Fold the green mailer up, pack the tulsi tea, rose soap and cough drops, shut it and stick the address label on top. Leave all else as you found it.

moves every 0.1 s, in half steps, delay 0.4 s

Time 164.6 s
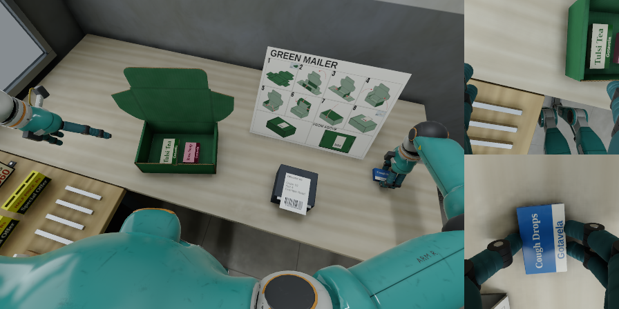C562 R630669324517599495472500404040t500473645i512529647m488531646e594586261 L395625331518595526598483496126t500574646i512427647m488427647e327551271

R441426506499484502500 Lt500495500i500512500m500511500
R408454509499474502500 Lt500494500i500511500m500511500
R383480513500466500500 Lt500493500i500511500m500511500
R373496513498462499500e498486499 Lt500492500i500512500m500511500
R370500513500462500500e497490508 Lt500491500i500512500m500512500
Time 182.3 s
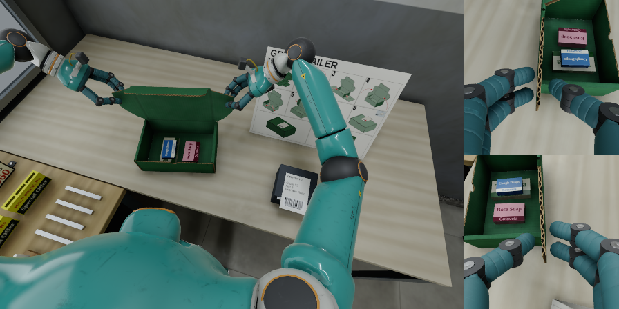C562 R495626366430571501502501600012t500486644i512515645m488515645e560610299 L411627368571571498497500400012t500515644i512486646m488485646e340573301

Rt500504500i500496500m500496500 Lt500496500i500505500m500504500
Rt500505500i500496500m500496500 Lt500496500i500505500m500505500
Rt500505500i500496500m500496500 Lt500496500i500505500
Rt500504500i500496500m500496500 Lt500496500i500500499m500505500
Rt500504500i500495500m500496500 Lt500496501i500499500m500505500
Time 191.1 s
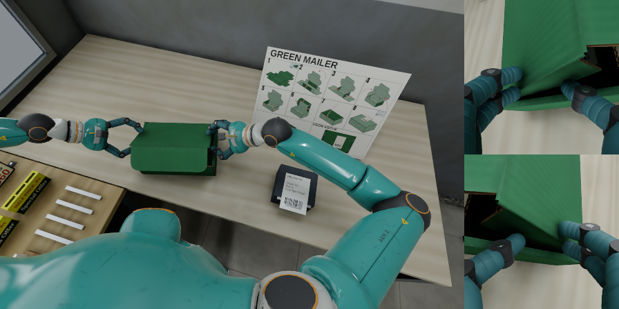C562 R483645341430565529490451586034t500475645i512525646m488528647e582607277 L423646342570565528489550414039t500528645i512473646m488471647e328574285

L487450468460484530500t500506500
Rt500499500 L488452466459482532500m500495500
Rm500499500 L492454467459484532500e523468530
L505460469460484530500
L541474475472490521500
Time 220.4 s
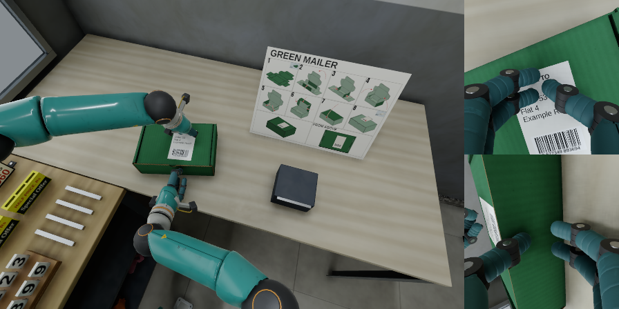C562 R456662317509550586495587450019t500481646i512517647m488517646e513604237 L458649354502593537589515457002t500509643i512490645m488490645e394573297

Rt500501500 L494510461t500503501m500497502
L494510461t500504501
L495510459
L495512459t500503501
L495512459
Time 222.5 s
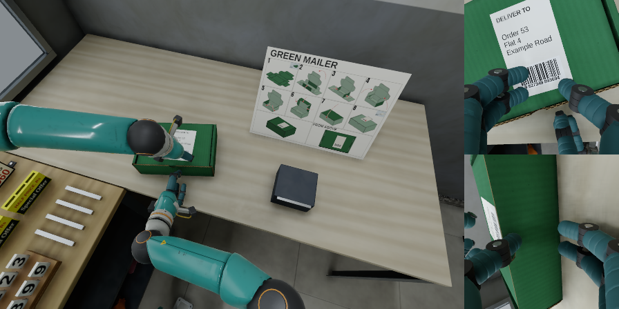C562 R457661312509550586495587450035t500471646i512524647m488524647e516604237 L456643332502593538589515458029t500526646i512480647m488479646e385567295

R536460472 L402474502496476485500
R536460472 L402474502495474486500
R534460471 L402476502494474485500
R536460472 L402476502494476485500
R532464474 L409476502495478486500
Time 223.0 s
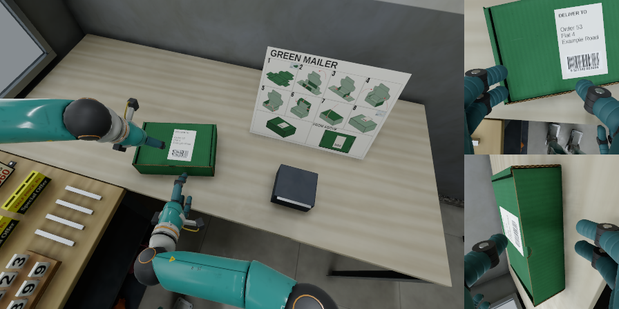C562 R464651303509550586495587450068t500457646i512542647m488542647e527598235 L434631332506593536597504475068t500543645i512458647m488458646e365561287

R519478484 L444486501499486492500
L483496500
hold
hold
L500500500
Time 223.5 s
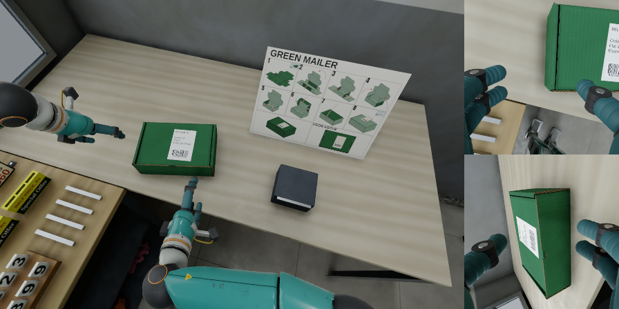C562 R473640295509550586495587450069t500456646i512542647m488542647e538591232 L409624332511593534599490497069t500544645i512458647m488457646e344558271

hold
hold
hold
hold
hold
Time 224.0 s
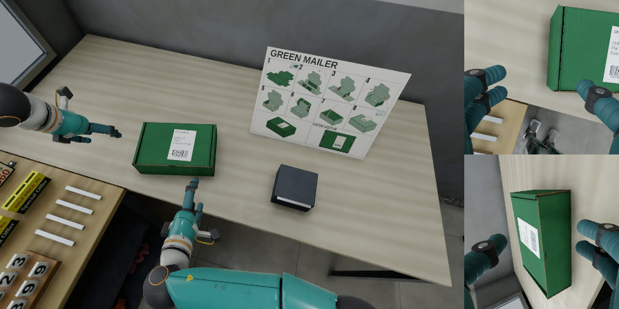C562 R473640295509550586495587450069t500456646i512543647m488543647e539590232 L409624332511593534599489497069t500544645i512458647m488457646e342557269

hold
hold
hold
hold
hold
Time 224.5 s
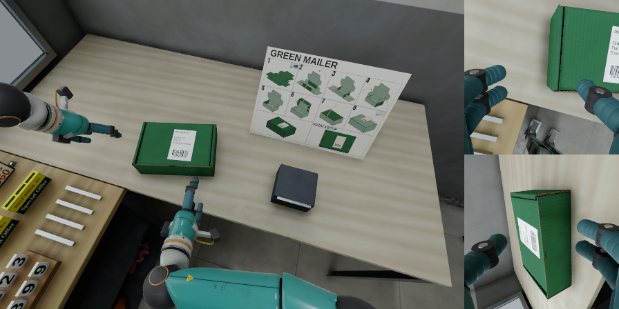C562 R473640295509550586495587450069t500456646i512543647m488543647e539590232 L409624332511593534599489497069t500544645i512458647m488457646e342557269

hold
hold
hold
hold
hold
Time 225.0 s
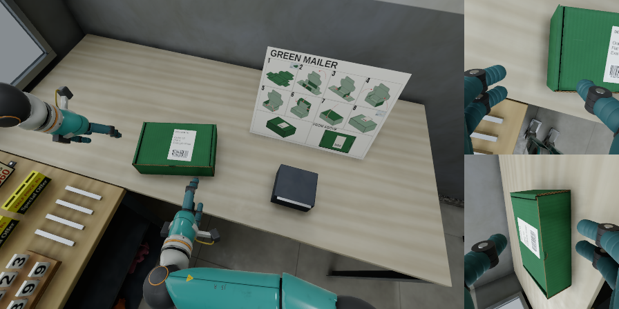C562 R473640295509550586495587450069t500456646i512543647m488543647e539590232 L409624332511593534599489497069t500544645i512458647m488457646e342557269

done
